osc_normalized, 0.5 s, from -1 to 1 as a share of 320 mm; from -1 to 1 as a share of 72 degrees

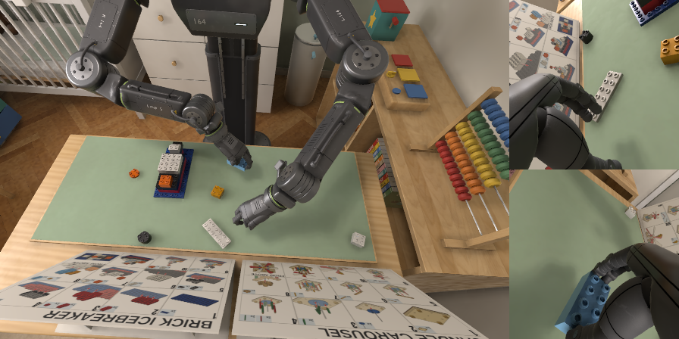R 404 73 85, 0 0 -100, 41 91 0, 57, tips 13 8 105, 19 78 106, 5 78 105, -8 34 49, -18 34 44. L 589 130 87, 0 0 -100, -33 94 0, 50, tips 12 -7 104, 20 -70 105, 6 -71 105, -9 -34 55, -18 -32 50. Base. Camera 803 132 700, -51 0 -86, -5 100 3

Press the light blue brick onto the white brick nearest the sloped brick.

[-0.001, -0.403, 0.061, -0.001, -0.001, 0.239, -0.05, 0.000, 0.000, 0.000, 0.000, 0.000, 0.000, 0.000, 0.000, 0.000, 0.000, 0.003, -0.005, 0.000, 0.000, 0.000, 0.000, 0.000, 0.000, 0.000, 0.000, 0.000, -0.26, 0.000, 0.000, 0.000, 0.000, 0.000, 0.000, 0.000, 0.000, 0.000, 0.000, 0.000, 0.000, 0.000, 0.000, 0.000, 0.000, 0.000, 0.000]
